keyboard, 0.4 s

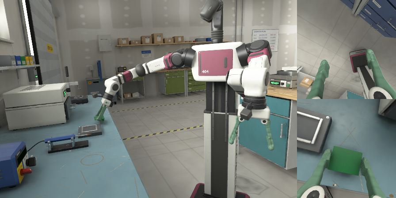R -327 340 1226, -48 86 -16, -30 1 95, 79. L 317 290 628, -4 100 0, -90 -4 43, 100. Camera 382, -1 20 98, 100 6 0

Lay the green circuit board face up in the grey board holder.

R> d8 r47 s76 k5 q5 j1 x6 L> a55 r19 w8 i2 q11 j10
